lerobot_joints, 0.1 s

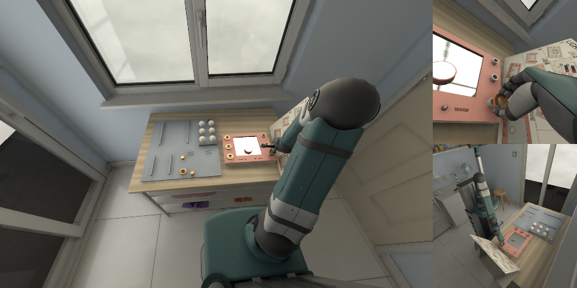R joints 28 25 133 -16 1, 474 -201 836, 1 0 -100, 88 -47 1, 29, tips 15 25 124, 22 68 126, 4 69 126. Torso joints 583. Base. Head -5 52. Camera 15 166 1528, 61 -6 -79, -9 -100 0
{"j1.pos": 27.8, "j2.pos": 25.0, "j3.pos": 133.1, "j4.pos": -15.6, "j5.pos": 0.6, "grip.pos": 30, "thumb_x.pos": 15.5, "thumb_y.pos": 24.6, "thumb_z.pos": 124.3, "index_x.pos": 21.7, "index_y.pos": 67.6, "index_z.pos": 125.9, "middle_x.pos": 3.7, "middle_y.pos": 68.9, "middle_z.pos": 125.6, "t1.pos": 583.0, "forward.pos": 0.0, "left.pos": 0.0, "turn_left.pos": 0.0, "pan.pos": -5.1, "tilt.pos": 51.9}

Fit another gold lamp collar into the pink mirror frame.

{"j1.pos": 26.9, "j2.pos": 26.2, "j3.pos": 133.5, "j4.pos": -17.9, "j5.pos": 1.3, "grip.pos": 15, "thumb_x.pos": 16.3, "thumb_y.pos": 35.1, "thumb_z.pos": 121.9, "index_x.pos": 21.2, "index_y.pos": 60.7, "index_z.pos": 124.4, "middle_x.pos": 4.1, "middle_y.pos": 65.0, "middle_z.pos": 124.0, "t1.pos": 583.0, "forward.pos": 0.0, "left.pos": 0.0, "turn_left.pos": 0.0, "pan.pos": -5.2, "tilt.pos": 51.9}
